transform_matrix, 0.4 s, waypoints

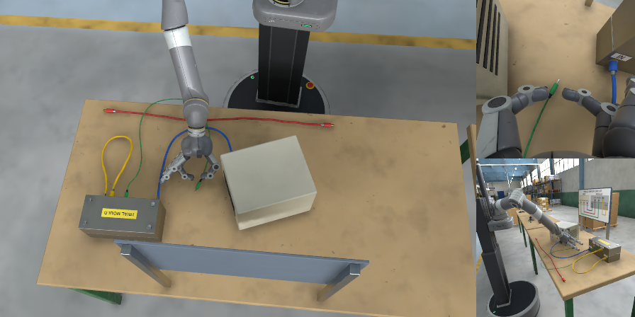R 707 -211 896, 67 8 -74, 26 -96 13, 22, tips 0 -24 158, 30 124 157, 0 21 160, -30 120 161. Base. Camera 1247 93 2408, -39 -10 -91, -19 98 -3
matrix: 0.695 0.265 0.669 0.707 0.284 -0.955 0.083 -0.211 0.661 0.132 -0.739 0.896; gripper: 0.022; thumb: 0.000 -0.024 0.158; index: 0.030 0.124 0.157; middle: 0.000 0.021 0.160; ring: -0.030 0.120 0.161
base: 0.000 0.000 0.000

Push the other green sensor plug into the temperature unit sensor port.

matrix: 0.699 0.234 0.676 0.708 0.264 -0.963 0.061 -0.211 0.665 0.136 -0.734 0.869; index: 0.030 0.125 0.157; middle: 0.000 0.022 0.160; ring: -0.030 0.124 0.157
base: 0.000 0.000 -0.001
